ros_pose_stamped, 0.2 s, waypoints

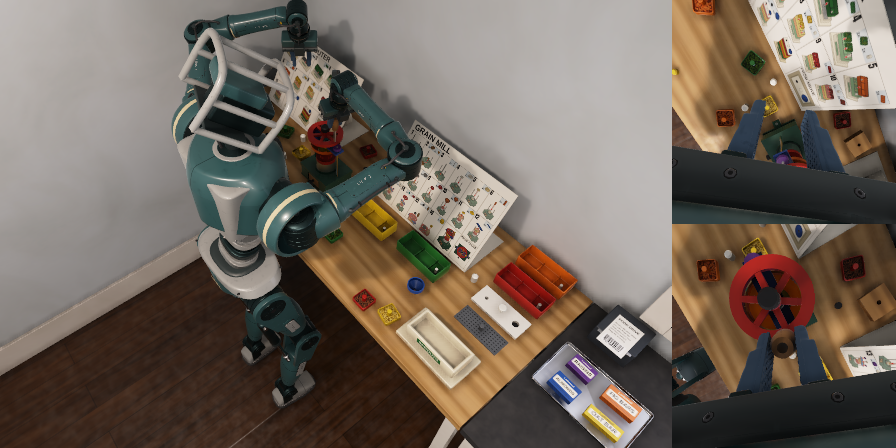R 426 109 302, 10 33 -94, 96 -27 1, 22. L 483 356 363, 16 20 -97, 78 -62 0, 37. Base. Camera -334 -845 1371, 38 47 -79, 78 -63 0
right_pose: {position: {x: 0.4258, y: 0.1092, z: 0.3018}, orientation: {x: -0.783, y: -0.597, z: -0.143, w: 0.103}}
right_gripper: {position: 0.0224}
left_pose: {position: {x: 0.4832, y: 0.3558, z: 0.3631}, orientation: {x: -0.893, y: -0.431, z: -0.114, w: 0.055}}
left_gripper: {position: 0.0373}
base: {forward: 0.0000, left: 0.0000, turn_left: 0.000}

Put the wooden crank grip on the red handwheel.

right_pose: {position: {x: 0.4254, y: 0.1092, z: 0.2641}, orientation: {x: -0.781, y: -0.599, z: -0.138, w: 0.106}}
right_gripper: {position: 0.0000}
left_pose: {position: {x: 0.4832, y: 0.3558, z: 0.3631}, orientation: {x: -0.891, y: -0.437, z: -0.111, w: 0.056}}
base: {forward: 0.0003, left: -0.0001, turn_left: 0.000}
